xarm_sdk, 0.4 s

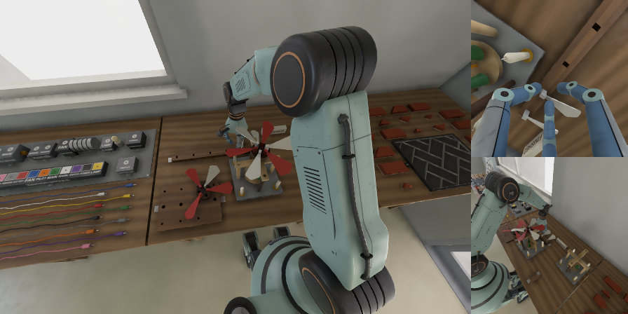R 467 132 75, -13 1 -99, 99 11 -13, 30, tips 0 -23 146, 20 11 147, -20 11 147. Base. Camera 41 200 671, 51 -7 -86, -15 -99 0
arm.set_servo_cartesian([467.2, 132.3, 75.5, -172.5, -1.3, 96.0])
arm.set_gripper_position(179)
arm.move_thumb(0.0, -23.3, 146.4)
arm.move_index(19.8, 11.3, 146.6)
arm.move_middle(-19.9, 11.3, 146.8)
base.move(0.0, 0.0, 0.0)

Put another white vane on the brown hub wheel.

arm.set_servo_cartesian([469.2, 103.8, 73.1, -172.2, -0.5, 89.9])
arm.move_thumb(0.0, -23.4, 147.1)
arm.move_index(19.2, 11.1, 146.4)
arm.move_middle(-20.3, 11.6, 147.1)
